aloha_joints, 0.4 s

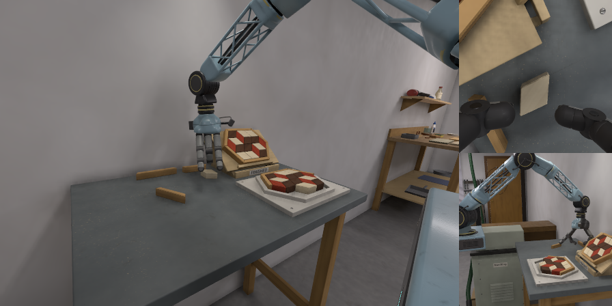R joints 27 46 25 89 -29 55 -132, 774 -154 69, -7 -8 -99, -79 61 0, 40, tips 0 -33 158, 30 122 159, 0 30 161, -30 125 157. Torso joints 506. Base. Camera 183 343 295, 68 -69 -24, -70 -71 7
[0.470, 0.799, 0.442, 1.552, -0.500, 0.964, -2.312, 0.26, 0.000, -0.033, 0.158, 0.030, 0.122, 0.159, 0.000, 0.030, 0.161, -0.030, 0.125, 0.157, 0.506, 0.000, 0.000, 0.000]

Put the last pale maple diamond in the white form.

[0.467, 0.807, 0.434, 1.561, -0.510, 0.935, -2.303, 0.26, 0.000, -0.033, 0.158, 0.030, 0.125, 0.156, 0.000, 0.030, 0.161, -0.030, 0.124, 0.158, 0.506, 0.000, 0.000, 0.000]
